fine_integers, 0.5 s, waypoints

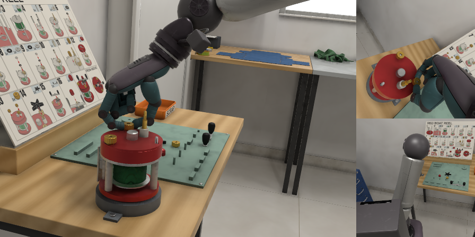R 602 -117 103, -1 0 -100, 99 16 -1, 3, tips 14 34 105, 19 60 108, 6 45 62, -10 42 56, -22 41 51. Base. Camera 588 554 339, -10 -95 -29, -99 8 8
60161,-11718,10280,-20361,-23809,75,311,1351,3439,10529,1851,6023,10759,624,4478,6249,-1011,4199,5649,-2164,4145,5133,0,0,0

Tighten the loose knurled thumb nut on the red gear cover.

60089,-11818,10303,-23618,-20757,80,0,2112,5628,9186,2313,3909,9327,624,4479,6286,-1046,4182,5670,-2099,4068,5188,-4,-3,1
